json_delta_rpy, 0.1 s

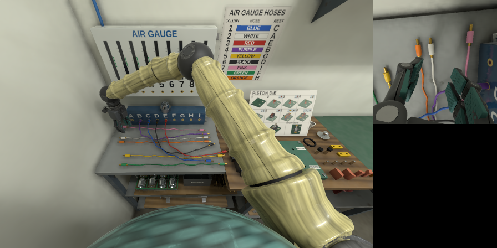R 780 247 969, 0 0 -100, 84 -54 0, 53. Base. Camera 131 -16 1563, 70 -14 -70, -19 -98 0

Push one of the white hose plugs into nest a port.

{"arm": {"position": {"x": -1.0, "y": 4.2, "z": -5.5}, "rotation": {"roll": 0.0, "pitch": 0.0, "yaw": 4.1}, "grip": 0.50}}
